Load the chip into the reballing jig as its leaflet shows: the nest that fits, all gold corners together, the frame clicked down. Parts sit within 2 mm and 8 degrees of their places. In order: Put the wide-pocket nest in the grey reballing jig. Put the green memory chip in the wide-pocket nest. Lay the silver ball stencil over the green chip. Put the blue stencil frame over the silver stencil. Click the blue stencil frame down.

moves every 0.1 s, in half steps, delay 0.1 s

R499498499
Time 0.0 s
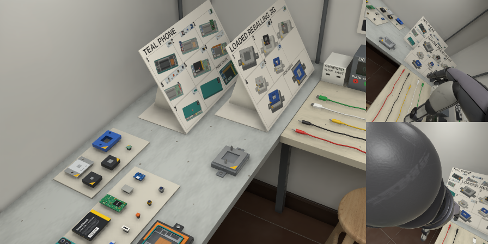C538 R628644482500600500433500574081t513490603i518589604m503590605r489590602e624589397

B501500502
B504499508
B507498516
B511497525
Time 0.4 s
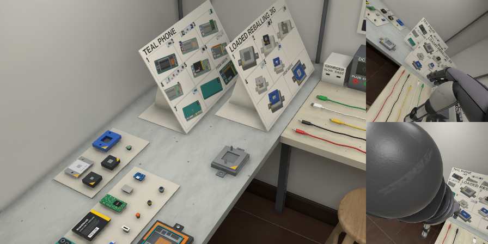C538 R624644483500600500431500572081t513490603i518589604m503590605r489590602e622589398

B515497533
B518497540
R496500498 B521496547
B524495554
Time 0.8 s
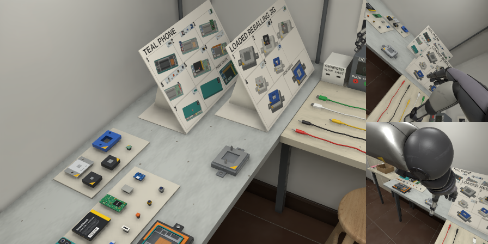C538 R599644488500600500421500562081t513490603i518589604m503590605r489590602e612589403

B527495560
B529495565
B531494570
B533494574
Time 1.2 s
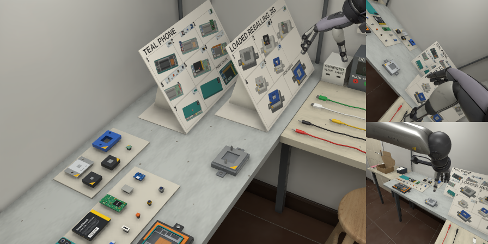C538 R563644489500600500410500544081t513490603i518589604m503590605r489590602e594589407

B534494577
B535494579
B536494581
B537494581
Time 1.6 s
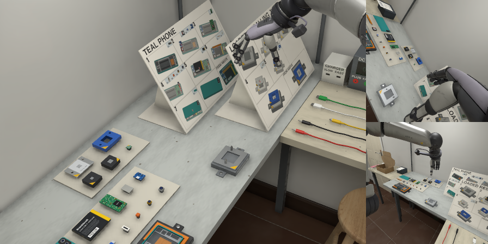C538 R526644482500600500403500524081t513490603i518589604m503590605r489590602e570589408

B536494581
B536494580
B535494578
B534494575
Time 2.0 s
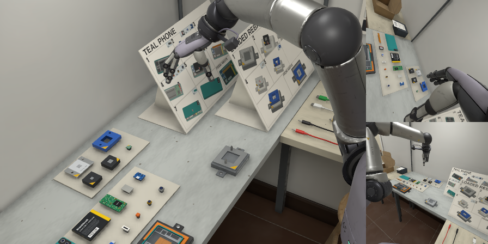C538 R482644461500600500400500497081t513490603i518589604m503590605r489590602e547589404

B532495572
B530495568
B527495562
B525495556
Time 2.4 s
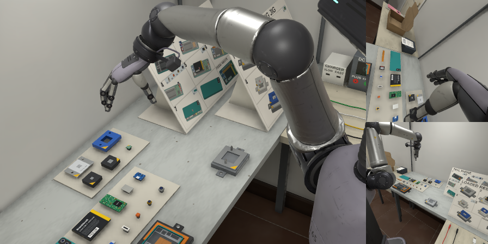C538 R457644441500600500402500479081t513490603i518589604m503590605r489590602e529589395

B523496551
B520496544
B516497536
B512497528
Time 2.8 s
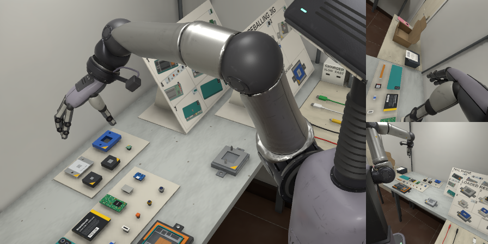C538 R439644422500600500406500465081t513490603i518589604m503590605r489590602e518589388

B509498521
B505499513
hold
hold
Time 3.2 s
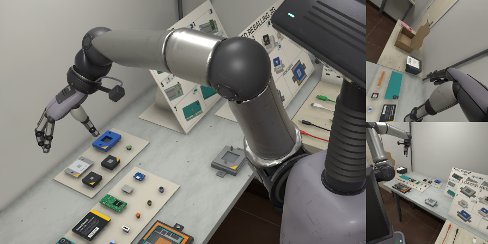C538 R436644417500600500408500462081t513490603i518589604m503590605r489590602e515589385

hold
hold
hold
hold
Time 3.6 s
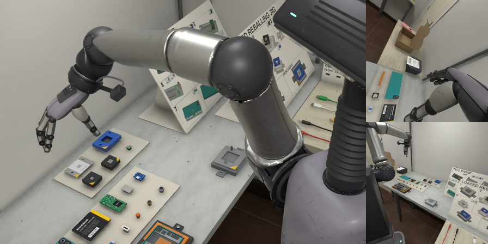C538 R436644418500600500408500462081t513490603i518589604m503590605r489590602e515589385

E492500
E473500
E444501
E413502
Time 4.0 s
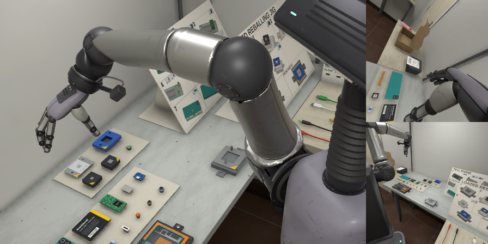C538 R437644418500600500408500462081t513490603i518589604m503590605r489590602e515589386

E385502
E363503
E348503
E342503
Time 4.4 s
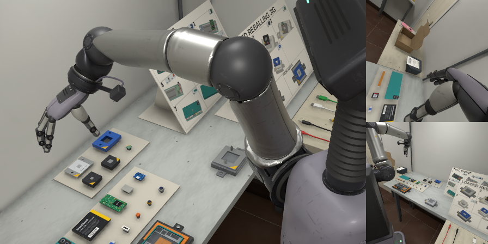C538 R436644418500600500408500462081t513490603i518589604m503590605r489590602e515589385

E345503
E357502
E377502
E404502
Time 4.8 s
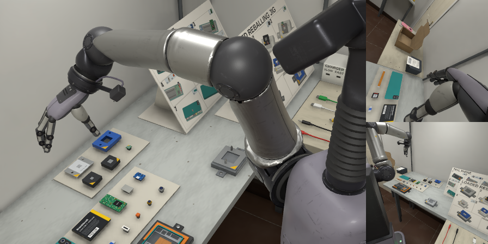C538 R437644418500600500408500462081t513490603i518589604m503590605r489590602e515589385

E437501
hold
hold
hold
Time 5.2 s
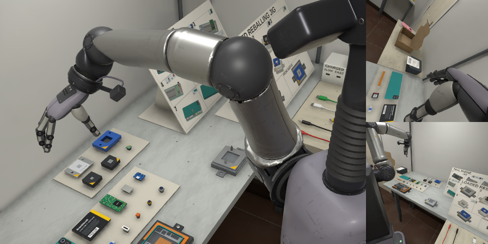C538 R437644418500600500408500462081t513490603i518589604m503590605r489590602e515589385

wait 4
Rm500499500
Ri498500500m500487500r500493501
Ri497500500m500460488r500468497
Ri496500500m501453471r501447475
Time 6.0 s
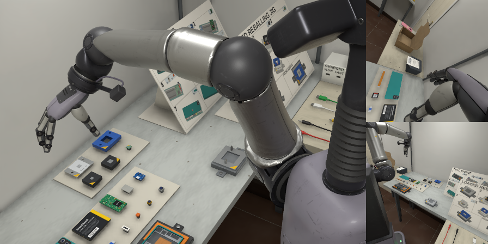C538 R437644418500600500408500462081t513490603i517589604m503582605r489586603e515589385

Ri497500500m502464460r502454458
Rm502484469r502476461
Ri499500500
Rm500499495r501499493
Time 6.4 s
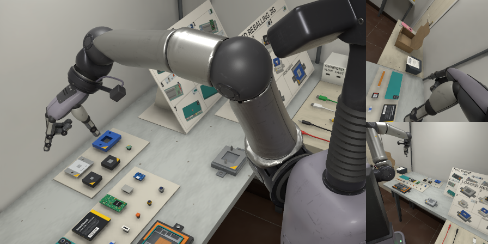C538 R437644418500600500408500462061t513490603i513589604m505537566r491533562e515589385

Rr500500495
R502500501m500500499r500501496
R503504508504504497500
R502512523507512495500e491502504
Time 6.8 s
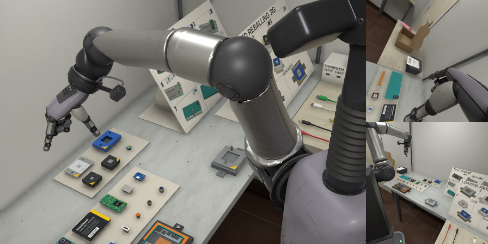C538 R437644418501600500407501462061t513489603i513589604m505537563r492534556e515589386

R502524544513520489500e486502509
R506536568517530484500e479502514
R509544592525538481500e471506517
R513548615532546481500e465508520
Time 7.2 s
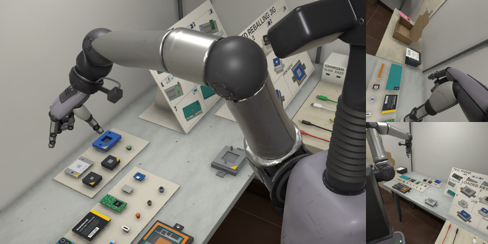C538 R438650429510599509403511478061t513489603i513589604m505537563r492534556e512589388

R516548634540552483500e459512524
R522544650547554483500e454514528
R526538664556554488500e449518530
R526530673562550493500e445522533
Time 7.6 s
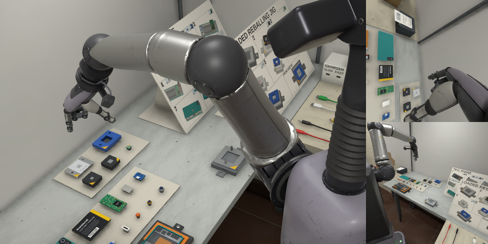C538 R441658456526592528404523514061t513489603i513589604m505537563r492534556e504591393

R524520676565542500500e443528536
R519510674567532505500e441532540
R510504665567518510500e440536543
R500502648563502512500e441540544
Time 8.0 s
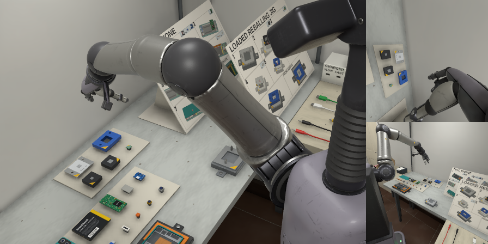C538 R445660483534579551409513540061t513489603i513589604m505537563r492534555e494596400

R490508630554488514500
R482520605538474513500e446550549
R482536583524466510500e449552550
R483558559506458505500e456554551
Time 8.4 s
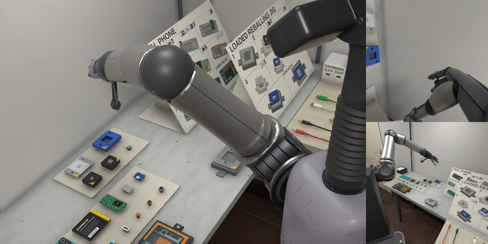C538 R442662507524562574406494535061t513489603i513589604m505537563r492534555e485604409

R488578537487456504500e456558554
R494598515465456502500e461562559
R504608497447462502500e467564564
R513606484436472503500e475562566
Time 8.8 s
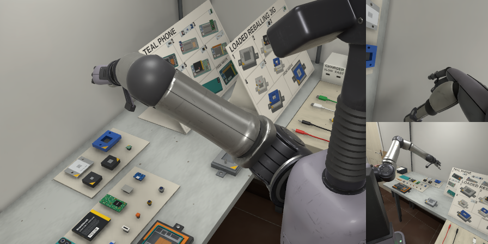C538 R439677513503570571401494510061t513489603i513589604m505537563r492534555e478614418

R516592477430480505500e484558566
R518574473430488505500e490554563
R525560473434494502500e495550558
R530546473439498496500e499544551
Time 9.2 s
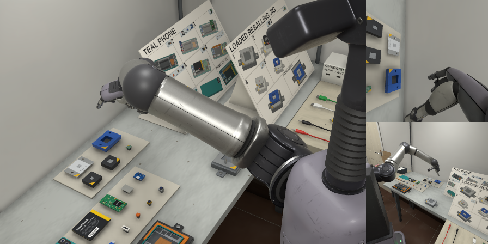C538 R442695508494594533400494501061t513489603i513589604m505537563r492534555e476624429

R532536476447500493500e500538543
R531526480456502493500e502530535
R527518482467502494500e504520527
R520510488478502495500e503514520
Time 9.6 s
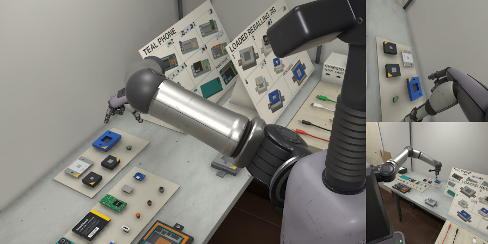C538 R447700504498600507400498502061t513489603i513589604m505537563r492534555e476629435

hold
hold
hold
hold
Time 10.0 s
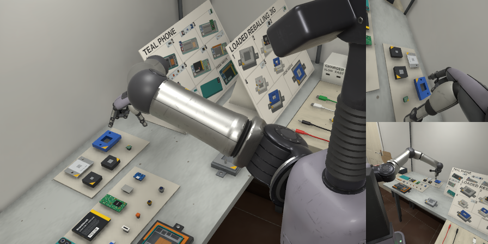C538 R449701503500600500400500503061t513490603i513589604m505537563r492534555e476630436

R501498498500500500500
R500500496500496500500t500505501i500495501
R492504489500482500500t500512501i500489501
R485510481500468500500t500512501i500488501
R480514478500458500500t500512500i500488500
R476516476500454500500t500505501i500494501
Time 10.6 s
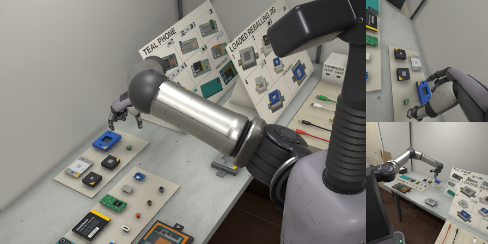C538 R446703500500600500401500488041t513502605i513576605m505537563r492534555e476632438

R476516476500452500500t500503500i500496500
R477516475500452500500t500505500i500496500
R477516475500454500500t500512499i500489499m500500498r500500498
R477516475500454500500t500499500i500499500m500500499r499500500
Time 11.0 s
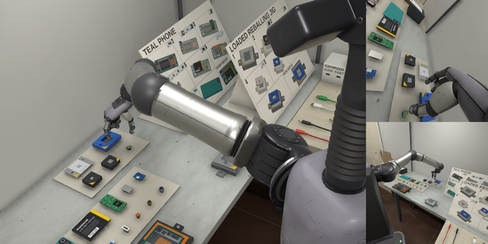C538 R442706496500600500409500460031t513509605i513568605m505537562r492534555e477636441

R477516475500454500500t500498500i500503500m500500501
R477516475499454502500m500500501r500500501
R479516476499454502500
R479516476500454500500
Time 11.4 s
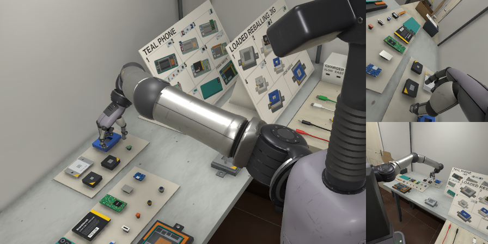C538 R438709492500600500423500436034t513507605i513571605m505537562r492534555e477641444

R480518478500452500500
R480520478500456500500
R488528485500468500500
R496530491500480500500
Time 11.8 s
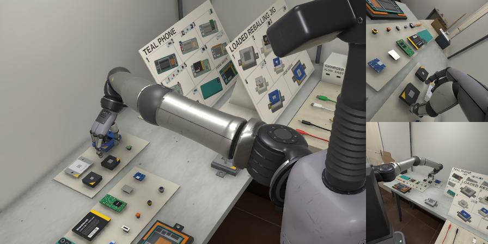C538 R434713489501600500443500418034t513507605i513571605m505537562r492534555e479648448

R500522496
hold
hold
hold
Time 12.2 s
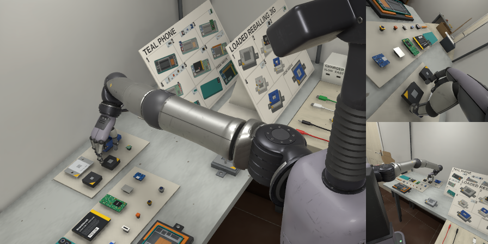C538 R434717489500600500446500416034t513507605i513571605m505537562r492534555e480651449

hold
hold
R502496496
R503496495
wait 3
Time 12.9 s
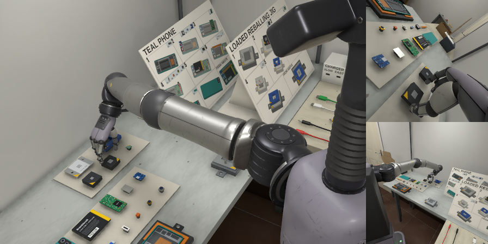C538 R434716488500600500446500416034t513507605i513571605m505537562r492534555e480651449

R501500498
R502512496
R502526496
R502532496
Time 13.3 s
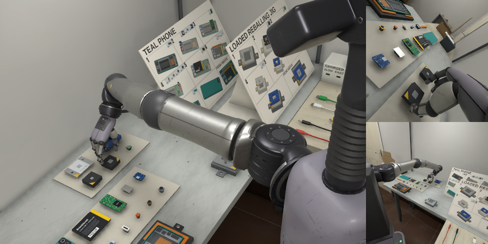C538 R434718488500600500446500416034t513507605i513571605m505537562r492534555e480652449

R503530499
R503518499
hold
hold
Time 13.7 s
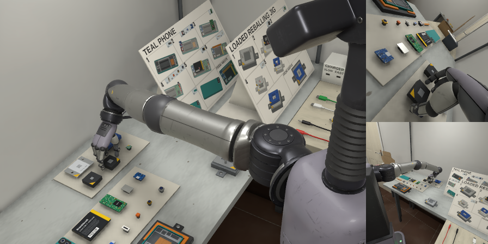C538 R434723488500600500446500416034t513507605i513571605m505537562r492534555e481655450

hold
Rt500504500i500496500
Rt500505500i500495500
Ri500495500
Rt500504500i500495500
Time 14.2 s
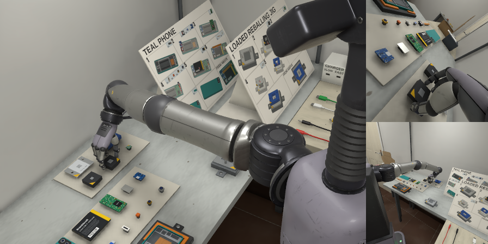C538 R434723488500600500446500416028t513511605i513567605m505537562r492534555e481655450

Rt500504500i500495500
Ri500495500
Rt500501500i499500500
Rt500504499i500496499
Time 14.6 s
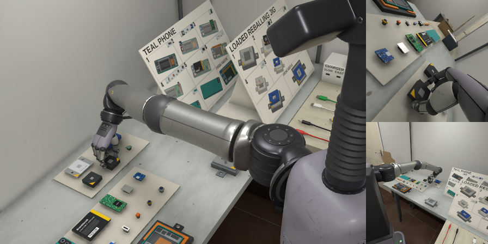C538 R434723488500600500446500416025t513513605i512564606m505537562r492534555e481655450

Rt500508499i501492499m500500498r500500498
Rt500511498i501488498m500500497
Ri501489498r500500497
Rt501513498i501488498m500500497
Rr500500498
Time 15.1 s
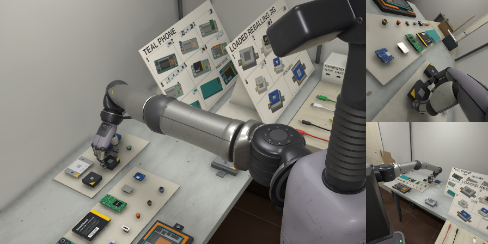C538 R434723488500600500446500416023t513514604i513562605m505537559r492534552e481655450

Rm500500497r500500498
Rr500500498
hold
R504494497m500500498r500500498
R508476497500502500500
R515456497500506500500
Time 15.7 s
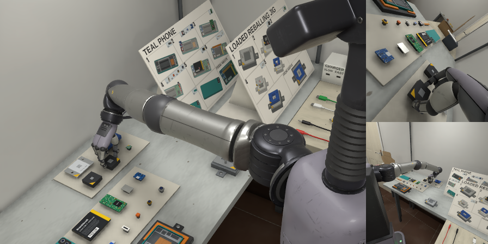C538 R434722488500600500446500416023t513514604i512562605m505537555r492534549e480654450

R536446496500518500500m500500498r500501498
R558448496500532500500
R578460497502542501500
R589472498502544501500
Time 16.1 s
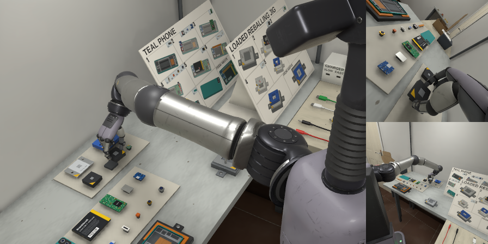C538 R443713488500600500433500426023t513514604i512562605m505537553r492535547e476642442

R594484497500544500500m500501499r500501499
R594492497498544499500
R594496497499544497500
R594498497499546497500
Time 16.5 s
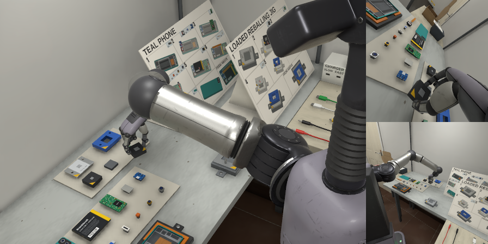C538 R461711488500600500414500449023t513514604i512562605m505538552r492536546e476634438

R593498498501546498500
R593498498500544500500e511478505
R596498497500544500500
R596498497500544500500
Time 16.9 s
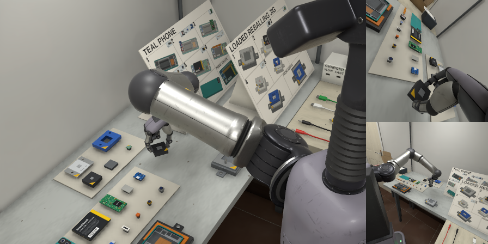C538 R475711488499600500404500471023t513514604i512562605m505538552r492536546e477630438

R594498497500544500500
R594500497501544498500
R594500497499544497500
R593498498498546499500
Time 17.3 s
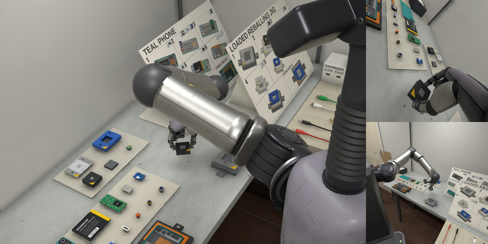C538 R494712488500600500400500502023t513514604i512562605m505538552r492536546e479629441

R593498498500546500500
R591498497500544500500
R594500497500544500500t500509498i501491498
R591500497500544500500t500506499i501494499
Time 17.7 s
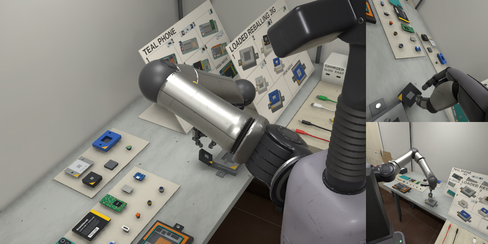C538 R508711488500600500403500526005t514526603i514550603m505538552r492536546e482630446

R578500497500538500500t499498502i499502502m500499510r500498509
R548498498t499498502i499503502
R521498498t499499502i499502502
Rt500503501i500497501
